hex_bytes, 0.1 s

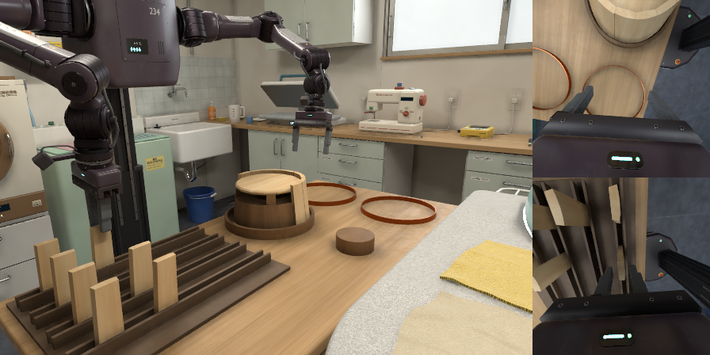R -341 272 701, -8 99 7, -75 -11 65, 30. L 136 229 1196, -12 98 -18, -84 0 54, 100. Base. Camera 401, -1 26 97, 100 3 0

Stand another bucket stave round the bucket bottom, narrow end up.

800800800800800800FFB800800800800800800167800800800
